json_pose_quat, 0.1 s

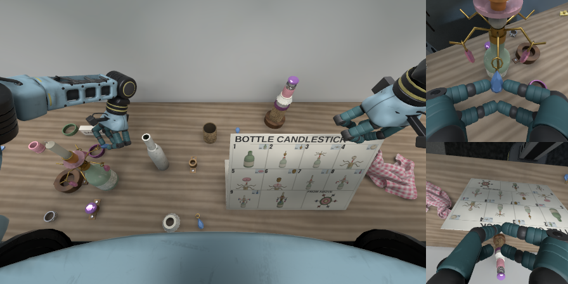R 333 -319 331, 0 0 -100, -9 100 0, 0, tips 1 1 132, 19 13 106, -19 13 106, -19 -13 105. L 411 353 127, -59 34 -73, 50 87 1, 15, tips 18 15 109, 19 -16 109, -19 -6 109, -19 7 109. Base. Head 0 60. Camera 120 0 680, 50 0 -87, 0 -100 0
{"right": {"position": [0.333, -0.319, 0.331], "rotation": [0.002, -0.045, 0.999, 0.000], "gripper": 0.000, "thumb": [0.001, 0.001, 0.132], "index": [0.019, 0.013, 0.106], "middle": [-0.019, 0.013, 0.106], "ring": [-0.019, -0.013, 0.105]}, "left": {"position": [0.411, 0.353, 0.127], "rotation": [0.352, -0.239, -0.900, -0.097], "gripper": 0.015, "thumb": [0.018, 0.015, 0.109], "index": [0.019, -0.016, 0.109], "middle": [-0.019, -0.006, 0.109], "ring": [-0.019, 0.007, 0.109]}, "base": [0.000, 0.000, 0.000], "head": [0.001, 1.050]}

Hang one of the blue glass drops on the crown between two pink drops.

{"right": {"thumb": [0.001, 0.000, 0.133]}, "left": {"position": [0.409, 0.354, 0.125], "rotation": [0.352, -0.238, -0.900, -0.096], "gripper": 0.011, "thumb": [0.018, 0.014, 0.108], "index": [0.019, -0.014, 0.108], "middle": [-0.019, -0.005, 0.108], "ring": [-0.019, 0.006, 0.108]}, "head": [0.001, 1.049]}
